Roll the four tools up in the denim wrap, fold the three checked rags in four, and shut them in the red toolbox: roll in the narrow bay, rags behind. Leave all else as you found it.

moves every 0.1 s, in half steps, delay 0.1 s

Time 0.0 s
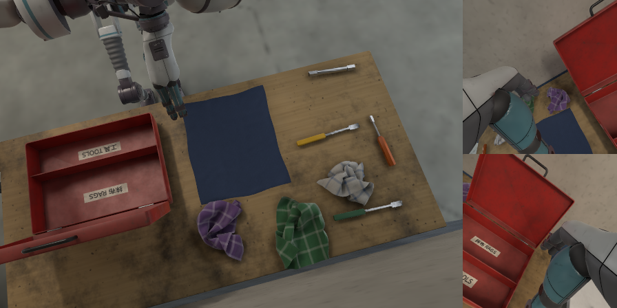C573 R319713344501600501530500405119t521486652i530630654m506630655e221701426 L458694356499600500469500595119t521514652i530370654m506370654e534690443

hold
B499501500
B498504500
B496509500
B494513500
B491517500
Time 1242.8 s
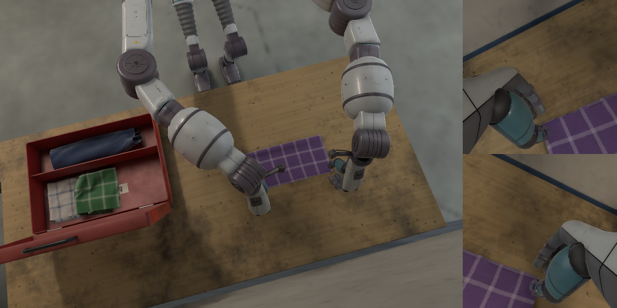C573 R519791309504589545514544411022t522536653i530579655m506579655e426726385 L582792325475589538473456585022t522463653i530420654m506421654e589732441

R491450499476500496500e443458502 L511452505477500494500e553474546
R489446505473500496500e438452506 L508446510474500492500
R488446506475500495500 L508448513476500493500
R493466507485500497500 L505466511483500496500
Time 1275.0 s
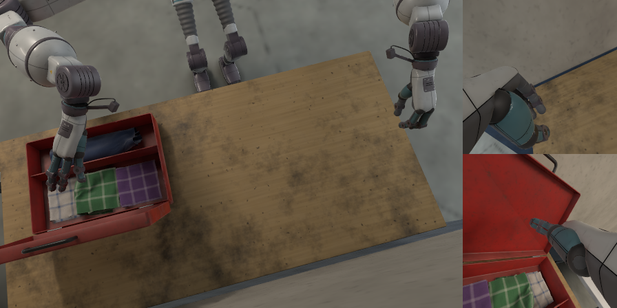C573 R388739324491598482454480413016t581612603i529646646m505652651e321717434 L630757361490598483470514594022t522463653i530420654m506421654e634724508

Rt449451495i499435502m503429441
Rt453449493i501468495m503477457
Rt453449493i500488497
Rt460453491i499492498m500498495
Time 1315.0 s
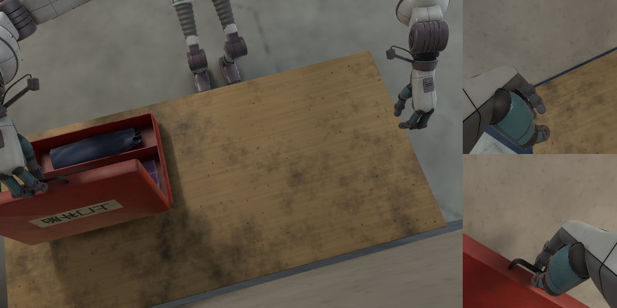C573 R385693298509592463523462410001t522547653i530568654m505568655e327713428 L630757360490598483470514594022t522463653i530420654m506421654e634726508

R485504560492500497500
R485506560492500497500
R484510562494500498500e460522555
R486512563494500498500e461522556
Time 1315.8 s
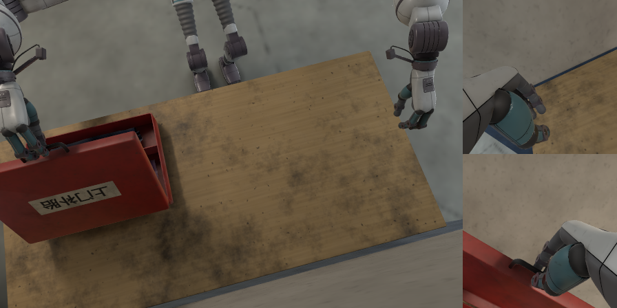C573 R379699321512588453521452415001t522546653i530568654m505568655e310724450 L630757360490598483470514594022t522463653i530420654m506421654e634725508

R488514545496500499500
R491508535
R494502523498500499500
R496496512
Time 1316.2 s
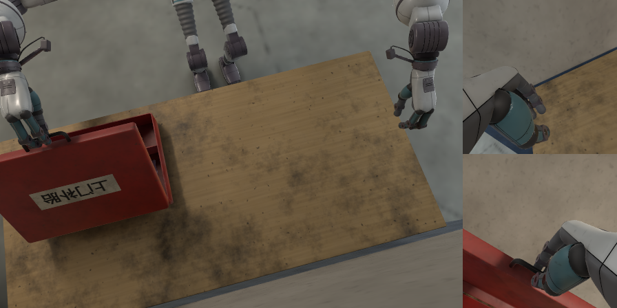C573 R377704330512585449521448417001t522546653i530568654m505568654e305729461 L630757360490598483470514594022t522463653i530420654m506421654e634725508

hold
hold
R499494509t501517494i500493497m501494497
R497498515498500499500
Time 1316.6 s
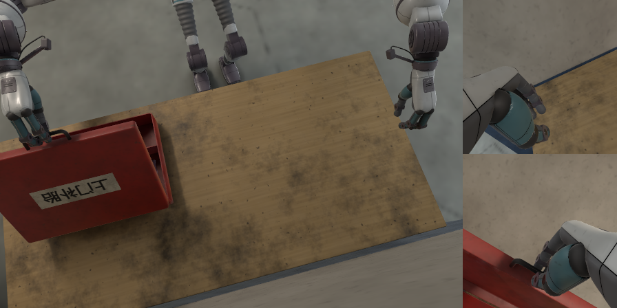C573 R377704330513585449521448417001t522546653i530567654m506568654e305729461 L630757360490598483470514594022t522463653i530420654m506421654e634725508

R495506525
R492514536496502499500
R490522542494502498500
R490528546494500498500
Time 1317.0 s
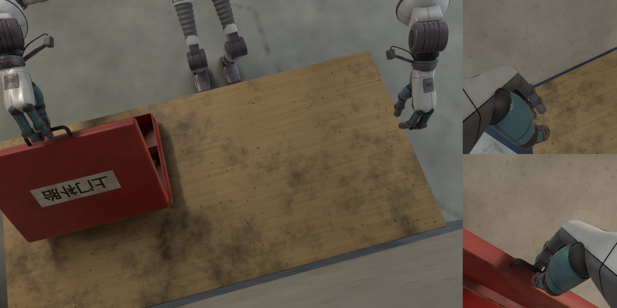C573 R375708335513584447520445419000t521547653i530567654m506568654e303731466 L630757360490598483470514594022t522463653i530420654m506421654e634725508

R489530548494500498500
R489532548494500498500
R490534546494500498500
R490536546494500498500e490528564
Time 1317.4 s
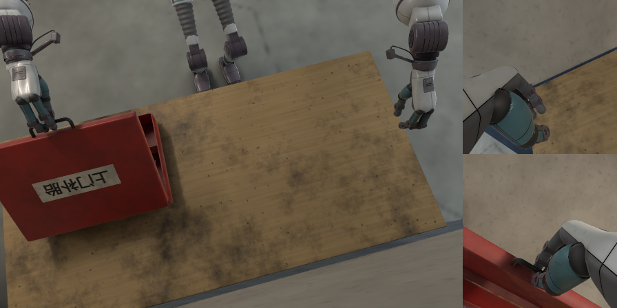C573 R373715344514581443519441422000t521548653i530567653m506568654e300735479 L630757360490598483470514594022t522463653i530420654m506421654e634725508

R491538545493500500500e493528563
R489538544493500500500e493528566
R490538542492500497500e495524567
R490540542492500497500e497526564
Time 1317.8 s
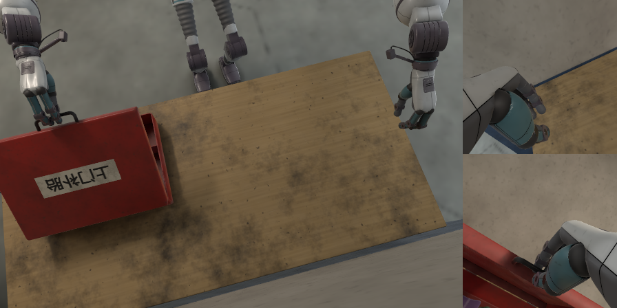C573 R371723352515577438518437425000t521549653i530568653m506568654e298741492 L630757360490598483470514594022t522463653i530420654m506421654e634725508

R492544540494500498500
R491544538494500498500
R492538533494500498500
R492534529494500498500
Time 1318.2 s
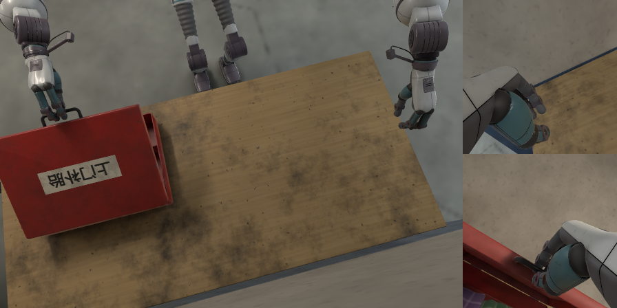C573 R370732359516574434517432428000t521549652i530568653m506568654e297745505 L630757360490598483470514594022t522463653i530420654m506421654e634726508

R494524523
R497514515
R498504511500500500500t503514495i499492497
hold
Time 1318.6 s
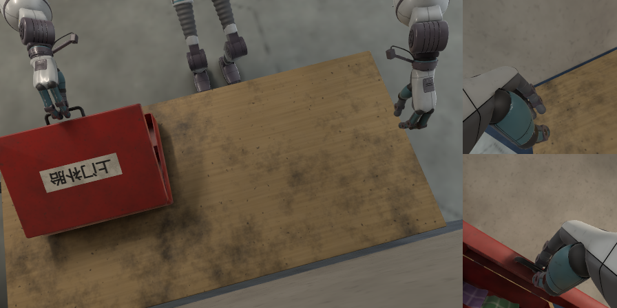C573 R369737362517572433517430430000t521549652i530568653m506567654e298748512 L630757360490598483470514594022t522463653i530420654m506421654e634726508

hold
hold
R498500506
R497506508499500502500e502512508
R496516512497500501500
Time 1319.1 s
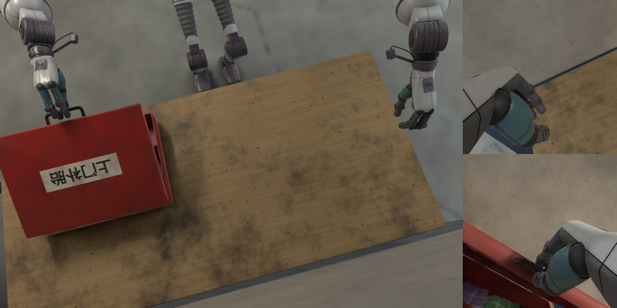C573 R369738362517572432517430430000t521549652i529568653m506567654e298748513 L630757360490598483470514594022t522463653i530420654m506421654e634726508

R494526515496500499500
R494536520496500499500
R494542520494500501500
R494544520493500500500
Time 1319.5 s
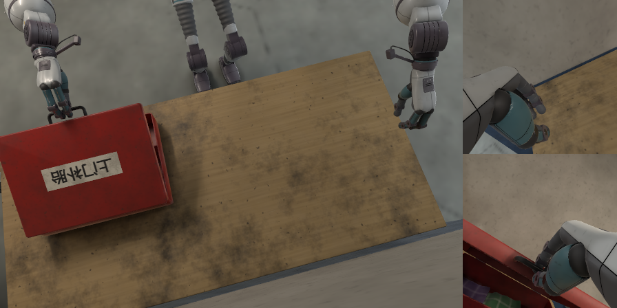C573 R368743365517570430517428432000t521550652i529567653m506567654e299752517 L630757360490598483470514594022t522463653i530420654m506421654e634725508

R494546520494500498500
R495546518494500498500e516544530
R495546518496500499500e516548533
R494548515496500499500e518548530
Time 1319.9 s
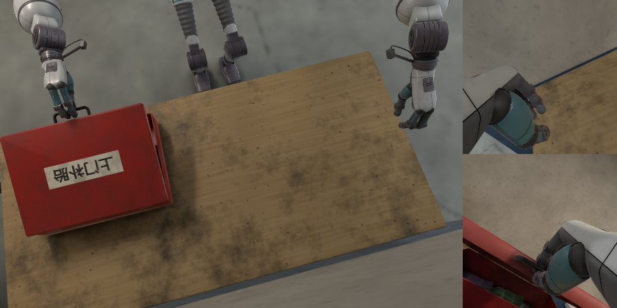C573 R367752368518566427516425436000t522551652i529567653m506566654e301760524 L630757361490598483470514594022t522463653i530420654m506421654e634725508

R494548515494500498500e519544532
R495548514494500498500e521544526
R495546514494500498500
R496542512496500499500
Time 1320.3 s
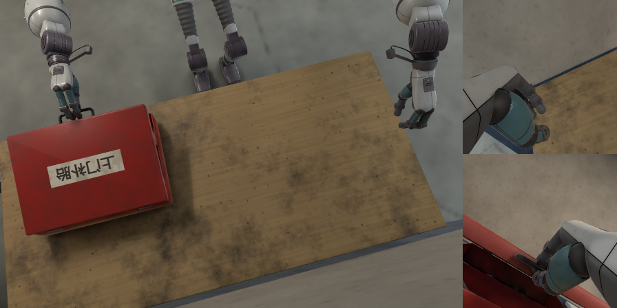C573 R366761371518563424516422439000t522552652i529567653m506565653e305770530 L630757361490598483470514594022t522463653i530420654m506421654e634725508

R498536511496500499500e515526520
R497526508e510514514
R498516506498500499500e506506509
Rt502510497m500497499e501498506
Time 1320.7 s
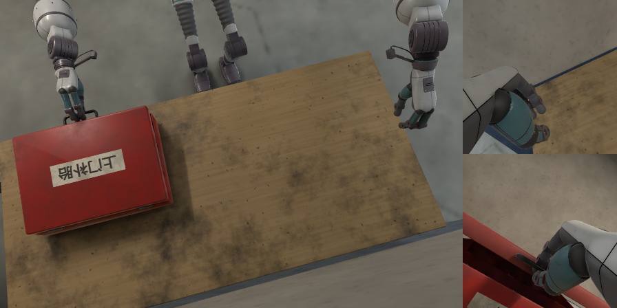C573 R366769372519560422515420442000t522552652i529567653m506565653e309778534 L630757360490598483470514594022t522463653i530420654m506421654e634725508

hold
hold
hold
hold
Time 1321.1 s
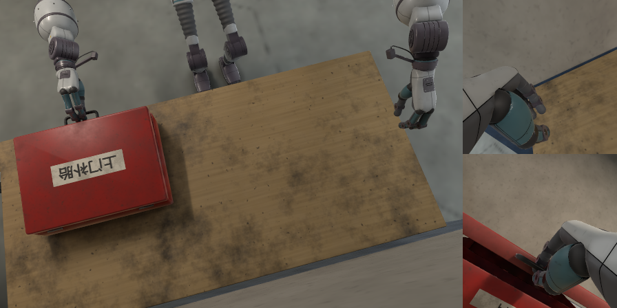C573 R366770372519559422515420442000t522552652i529567653m506565653e309778535 L630757360490598483470514594022t522463653i530420654m506421654e634725508

R499498502
R499500502
R501502503
R501504503
R501506503498500499500
R501508503
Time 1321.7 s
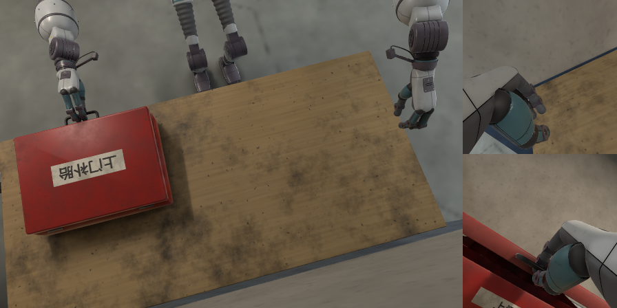C573 R366771373519559422514419443000t522552652i529567653m506565653e310779535 L630757360490598483470514594022t522463653i530420654m506421654e634725508

R501510503
R501510503498500499500
R501510503t501511496i500492497
R501508503
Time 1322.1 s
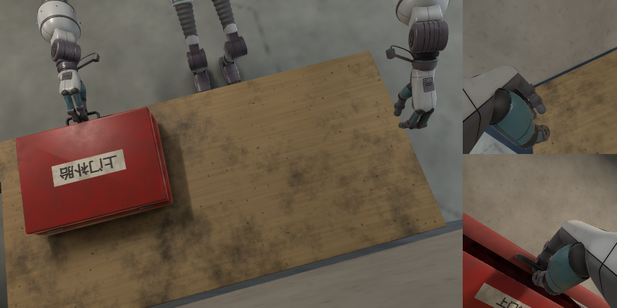C573 R366773373519558421514419443000t522552652i529567653m506565653e311781536 L630757361490598483470514594022t522463653i530420654m506421654e634725508

R501508503
R501508503497498501500
R501510503
R501512503498500499500
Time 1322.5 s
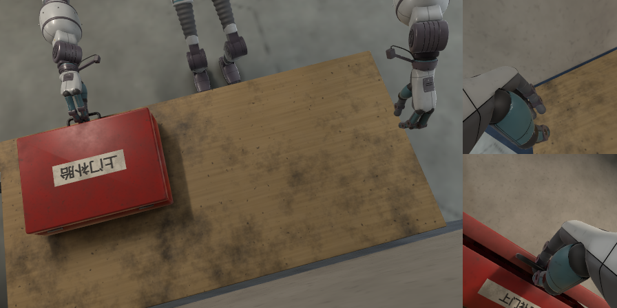C573 R366775373520557420514418445000t522552652i530566653m506564653e312783537 L630757361490598483470514594022t522463653i530420654m506421654e634725508

R501510503
R501510503
R501510503
R501508503497500501500
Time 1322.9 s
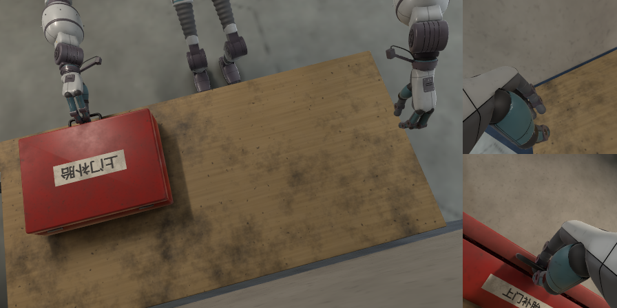C573 R366778373520557420514418445000t521552652i530566653m506564653e314786537 L630757360490598483470514594022t522463653i530420654m506421654e634725508

R501506503
R501506503
R501508503
R500498500
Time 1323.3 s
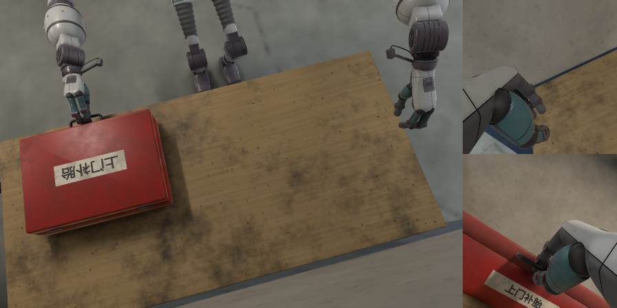C573 R366780373520556419514417446000t521552652i530566653m506564653e315788538 L630757361490598483470514594022t522463653i530420654m506421654e634725508

R499494502t502511496i500493497m500499499
hold
Rm500498499
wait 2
R501498503t501509497i499495498
Rt500503499i500498500m500499500
Rt500499500i500501500m500501500
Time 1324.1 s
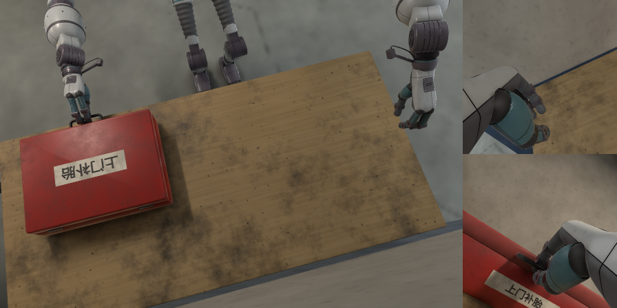C573 R366780373520556419514417446000t521553652i530567653m506564653e315788538 L630757360490598483470514594022t522463653i530420654m506421654e634725508

hold
Rt500499500m500501500
R499498502i500501500m500501500
Rt500497500i500503500m500503500
Rt501491500i500509500m500511500
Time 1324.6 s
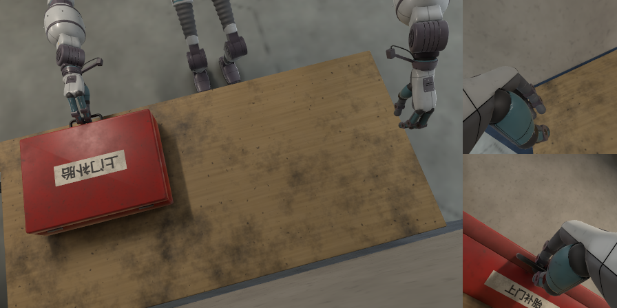C573 R366779373520556419514417446000t521550652i530568653m506566653e315788538 L630757361490598483470514594022t522463653i530420654m506421654e634725508

Rt500487501i500510501m500512500
Rt500491501m500510501
Ri500502501m500504501
Ri500501501
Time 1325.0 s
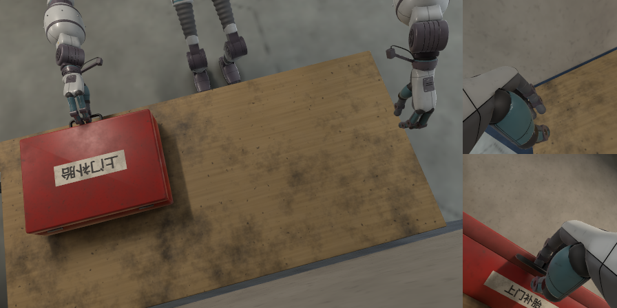C573 R366779373520556419514417446017t521539653i530577654m506577653e315787538 L630757361490598483470514594022t522463653i530420654m506421654e634725508

Rt500499500i500501501m500502501
R500500500i500502501
R499500502
Ri499503500
hold
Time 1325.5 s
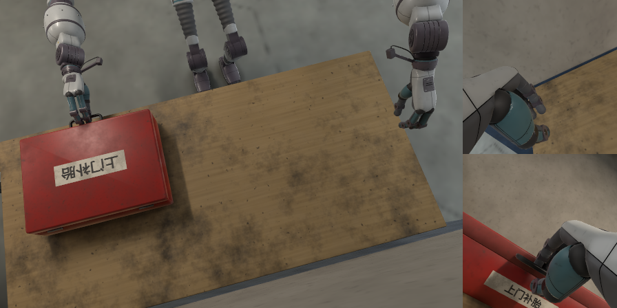C573 R366779374520556419514417446020t521538653i530578655m506579654e315787539 L630757361490598483470514594022t522463653i530420654m506421654e634725508

R500500500
Rm499500500
hold
Rm500499500
Ri501501501
hold
R500500500
R501498503
R499496504
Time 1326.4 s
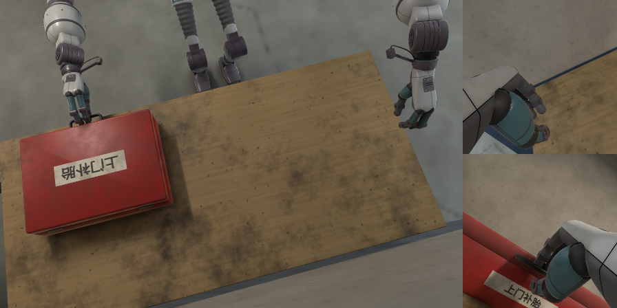C573 R366779374520556419514417446020t521538653i530579655m506578654e315787539 L630757361490598483470514594022t522463653i530420654m506421654e634725508

R498492511
R497488515i500499499
R496484519
R495482521
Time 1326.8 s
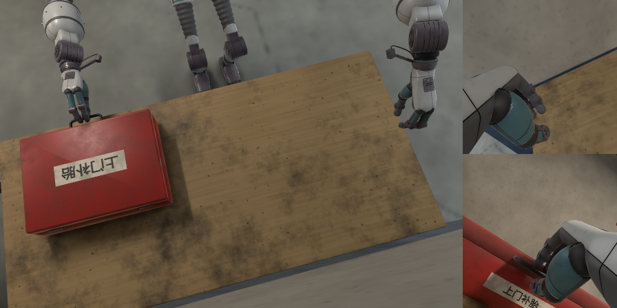C573 R365777376520556420514417446020t521538653i530579655m506578654e315785541 L630757361490598483470514594022t522463653i530420654m506421654e634725508

R494484520
R495486518
R496490512
R498494506
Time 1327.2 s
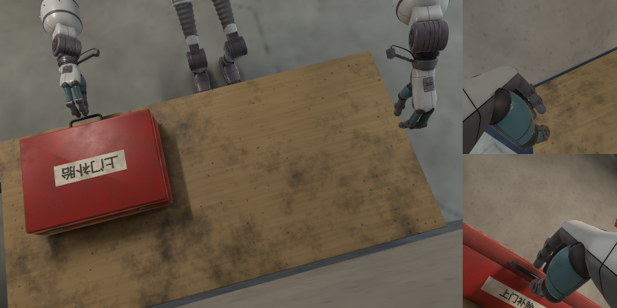C573 R364774380520556420514417446020t521538653i530578654m506578654e314781545 L630757361490598483470514594022t522463653i530420654m506421654e634725508

R499498502
hold
hold
R499494502t500496500i500504500m500505500 Lt500504500i500496500m500496500
R499488502502500501500t500492500i500508500m500508500 Lt500508500i500493500m500493500
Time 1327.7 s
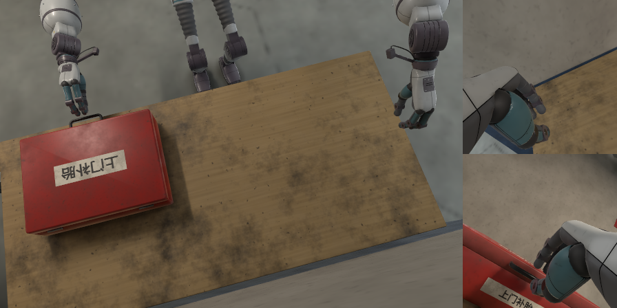C573 R364774381520556420514417446020t521538653i530578654m506578654e314780546 L630757361490598483470514594022t522463653i530420654m506421654e634725508

R499476502504500501500t500489500i500510500m500511500 Lt500511500i500490500m500490500
R499466502504500501500t500489500i500511500m500511500 Lt500511500i500489500m500489500
R496454502506500502500t500489500i500511500m500511500 Lt500511500i500489500m500489500
R494450501506500502500t500489500i500511500m500511500 Lt500511500i500489500m500489500
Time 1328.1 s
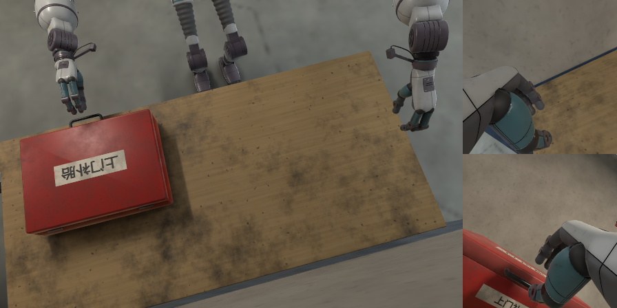C573 R363768381520558421514419444044t521526653i530590654m506591654e312775546 L630757361490598483470514594046t521475653i530408654m506409654e634725508

R496446502506500502500t500488500i500511500m500511500 Lt500512500i500489500m500489500
R496446502506502502500t500488500i500511500m500511500 Lt500512500i500489500m500489500
R496446502506502502500t500488500i500511500m500511500 Lt500512500i500489500m500489500
R496446502506500502500t500488500i500511500m500511500 Lt500512500i500489500m500489500
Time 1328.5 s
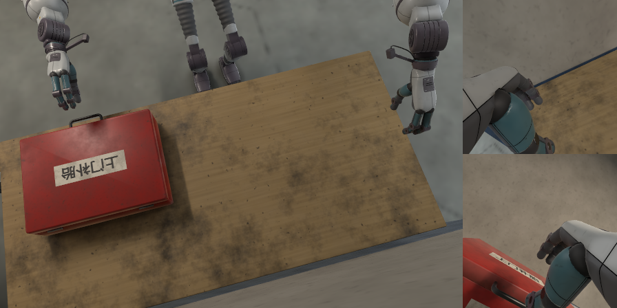C573 R363758382519562424515422439072t521512653i530604654m506605655e307760545 L630757361490598483470514594074t521489653i530395654m506395654e634725508

R496448502506500502500t500489500i500511500m500511500 Lt500511500i500489500m500488500
R496448502506500502500t500489500i500511500m500511500 Lt500511500i500489500m500488500
R496446502506500502500t500489500i499508501m500511500 Lt500511500i499493501m500489500
R497446501506500502500t501489499i500510500m500511500 Lt500511499i500490500m500489500
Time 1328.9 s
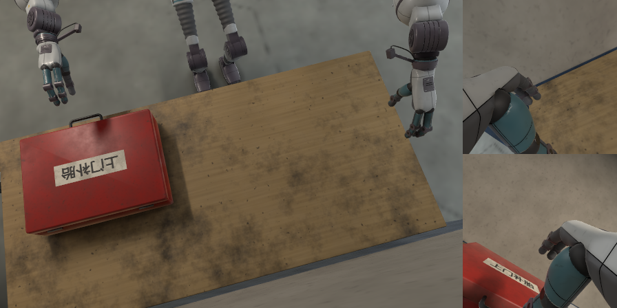C573 R362747383518566428516425435101t521497653i530619655m506619655e304743544 L630757361490598483470514594103t521504653i530380655m506380655e634725508

R497452501t501491499m500510500 Lt500508498i500492499m500491500
R497460501504502501500i500507499e501454498
R496470502
R499480502502500501500 Li500499500
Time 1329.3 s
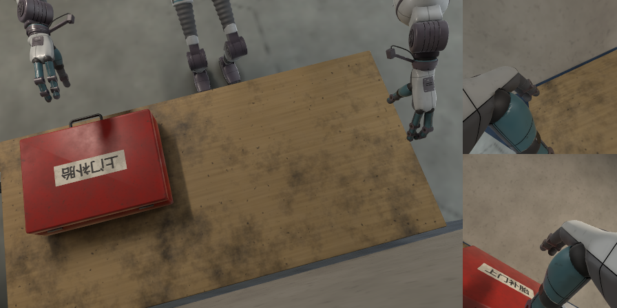C573 R361738383517570430516428432119t522487652i530629654m506630655e303729544 L630757361490598483470514594119t521513652i530371654m506370655e634725508

hold
hold
hold
hold
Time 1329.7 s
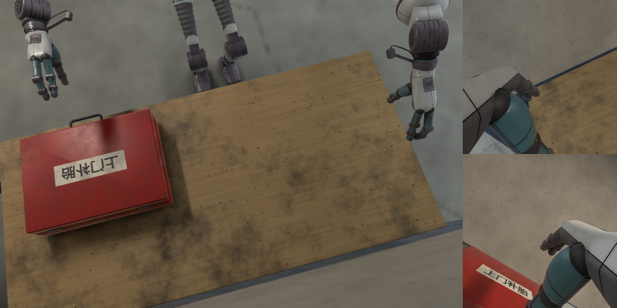C573 R361737383517570430517428432119t522487652i530629654m506630655e304725544 L630757361490598483470514594119t521514652i530372654m506370655e634725508

hold
hold
hold
hold
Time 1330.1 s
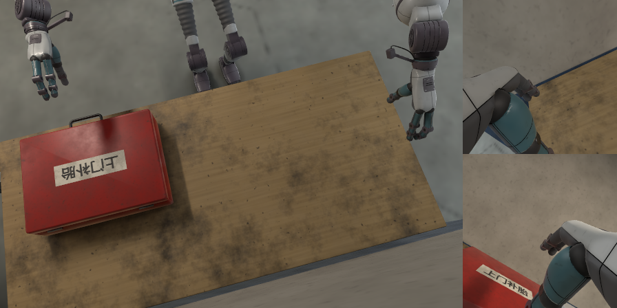C573 R361737383517570430517428432119t522487652i530629654m506630655e304725544 L630757361490598483470514594119t521514652i530372654m506370655e634725508

hold
hold
hold
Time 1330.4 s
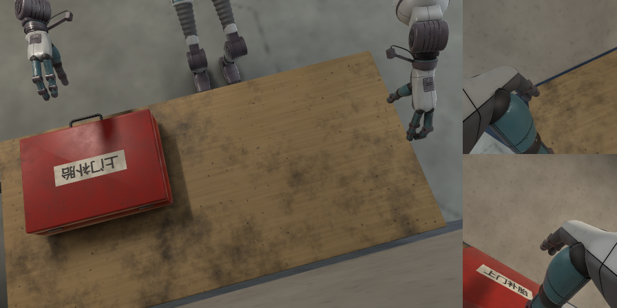C573 R361737383517570430517428432119t522487652i530629654m506630655e304725544 L630757361490598483470514594119t521514652i530372654m506370655e634725508

hold
hold
hold
hold
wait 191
done
